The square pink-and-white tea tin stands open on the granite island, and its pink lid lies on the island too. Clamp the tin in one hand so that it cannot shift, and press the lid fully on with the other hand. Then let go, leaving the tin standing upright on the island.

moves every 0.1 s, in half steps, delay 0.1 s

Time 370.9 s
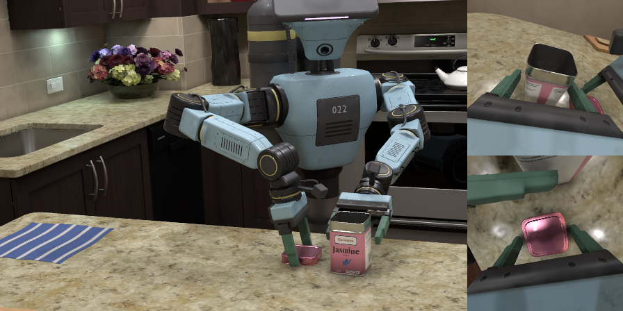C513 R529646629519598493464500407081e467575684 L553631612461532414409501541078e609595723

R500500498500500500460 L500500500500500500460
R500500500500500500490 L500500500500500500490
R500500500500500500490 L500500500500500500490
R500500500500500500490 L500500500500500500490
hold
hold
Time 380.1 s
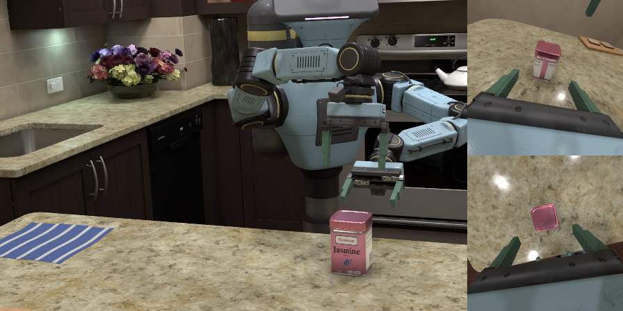C513 R555594616490598481409499541105e511550682 L566621640461531413409501541100e648597731

done
